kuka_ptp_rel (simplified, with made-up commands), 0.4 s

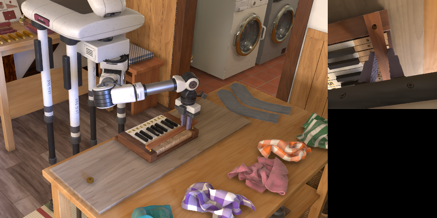R joints 51 101 -78 112 -74 95 -27, 680 60 96, 0 3 -100, 100 1 0, 21. Torso joints 578. Base. Camera 1625 -1131 1043, -58 64 -50, 71 70 7

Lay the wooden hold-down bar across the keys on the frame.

PTP_REL {A1 0.13, A2 -0.47, A3 -0.55, A4 0.32, A5 -0.53, A6 -0.53, A7 0.03}
GRIP(15.1)
